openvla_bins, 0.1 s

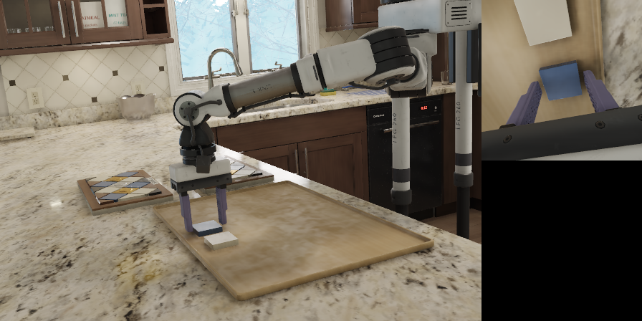R -69 120 1013, 9 97 21, -91 16 -37, 59. Base. Camera 348, -9 -97 -21

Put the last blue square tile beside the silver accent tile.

128 128 128 128 128 128 100 128 128 128
